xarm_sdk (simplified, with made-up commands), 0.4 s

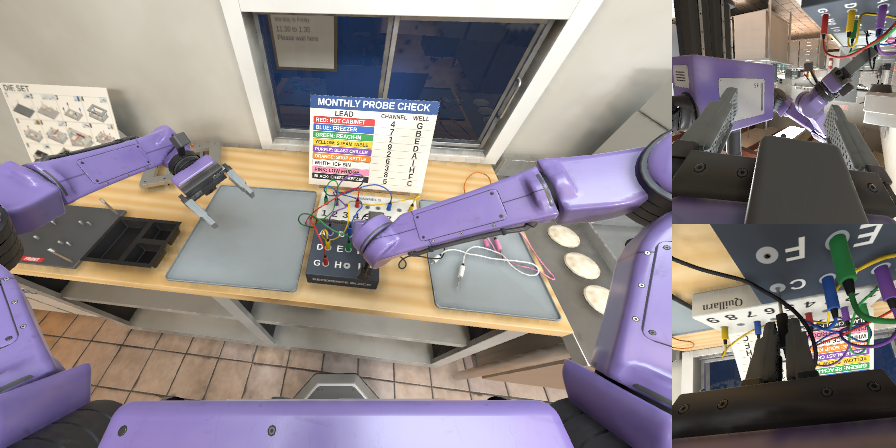R 495 -93 117, 70 -8 -71, 11 99 0, 11. L 477 235 217, -56 -74 -37, 76 -64 13, 94. Base. Head 0 52. Camera 126 0 595, 62 0 -78, 0 -100 0
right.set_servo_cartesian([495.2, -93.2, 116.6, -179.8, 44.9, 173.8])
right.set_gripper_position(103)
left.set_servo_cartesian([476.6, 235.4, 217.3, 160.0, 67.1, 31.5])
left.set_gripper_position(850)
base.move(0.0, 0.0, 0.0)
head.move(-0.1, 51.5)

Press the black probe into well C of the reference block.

right.set_servo_cartesian([495.5, -93.1, 107.4, -179.8, 44.9, 173.7])
right.set_gripper_position(0)
left.set_servo_cartesian([476.8, 235.2, 217.3, 160.0, 67.1, 31.6])
head.move(-0.1, 51.4)
